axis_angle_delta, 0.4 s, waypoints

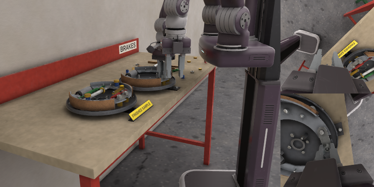R 325 60 921, 0 1 -100, -86 51 1, 18. L 292 384 1013, 1 0 -100, 99 13 1, 32. Base. Camera 344 1343 1269, 7 -94 -32, -100 -6 -2

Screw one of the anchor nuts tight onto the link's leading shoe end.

right position: 0.0 0.0 0.0; rotation: -0.63 0.63 0.45 0.1; gripper: 3.3
left position: 0.0 0.0 0.0
base: 0.0 0.0 0.0
